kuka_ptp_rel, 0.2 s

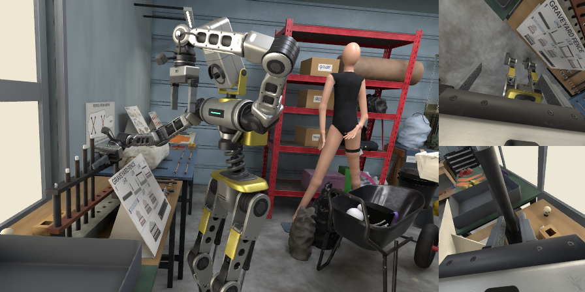R joints 35 46 -45 103 -127 26 3, 569 -135 258, 74 58 -34, 62 -78 0, 27. L joints 145 44 -113 105 131 -97 56, 357 188 505, 0 0 -100, 0 -100 0, 110. Torso joints 466. Base. Camera 733 967 541, -55 -82 -17, -83 55 7

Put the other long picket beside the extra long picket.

R: PTP_REL {A1 -0.14, A2 0.24, A3 0.26, A4 0.53, A5 -0.18, A6 0.27, A7 0.34}
